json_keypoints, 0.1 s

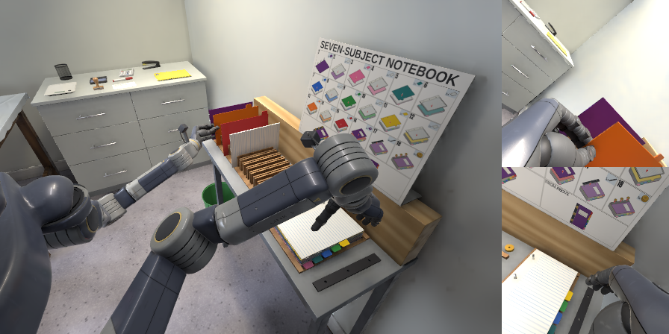R 612 -82 180, -9 20 -97, 99 -4 -10, 96, tips 15 -12 123, 21 106 124, 4 106 125, -13 107 122, -28 104 102. L 588 595 97, 99 12 0, 12 -99 0, 0, tips 15 -42 124, 19 -52 124, 5 -53 125, -13 -52 122, -27 -51 109. Base. Camera 277 -320 594, 37 71 -60, 88 -47 -1
{"right": {"points": [623.4, -106.2, 296.8, 554.5, -79.9, 185.8, 669.8, -84.0, 173.9], "thumb": [14.9, -12.0, 123.1], "index": [21.1, 105.7, 124.2], "middle": [3.9, 106.3, 125.3], "ring": [-12.5, 106.7, 121.6], "little": [-28.1, 104.4, 102.2]}, "left": {"points": [468.6, 579.9, 97.6, 588.9, 584.8, 97.3, 586.4, 604.6, 97.3], "thumb": [15.0, -42.1, 123.5], "index": [19.2, -52.4, 124.4], "middle": [5.1, -52.5, 124.9], "ring": [-12.9, -52.5, 122.4], "little": [-27.4, -50.6, 109.1]}, "base": [0.0, 0.0, 0.000]}

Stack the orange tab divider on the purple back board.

{"right": {"points": [623.0, -106.2, 297.1, 554.2, -79.9, 186.0, 669.5, -84.0, 174.2]}, "left": {"points": [465.6, 580.9, 121.8, 585.9, 585.9, 121.9, 583.4, 605.7, 121.9], "thumb": [21.1, -79.4, 99.6], "index": [18.9, -31.5, 113.7], "middle": [5.2, -39.6, 118.2], "ring": [-11.0, -44.3, 118.8], "little": [-27.3, -50.4, 109.0]}}
